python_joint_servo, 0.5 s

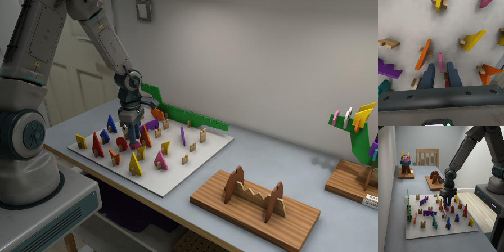R joints -16 34 -15 124 21 24 54, 469 25 58, 0 0 -100, -94 -35 0, 24. Torso joints 519. Base. Camera -261 -702 653, 73 49 -48, 55 -83 -2
arm.servo_j([-0.280, 0.588, -0.261, 2.168, 0.364, 0.424, 0.941])
arm.gripper.move(0.024)
torso.move(0.519)
base.move(0.000, 0.000, 0.000)

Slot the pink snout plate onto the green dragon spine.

arm.servo_j([-0.271, 0.606, -0.250, 2.167, 0.372, 0.407, 0.933])
arm.gripper.move(0.000)
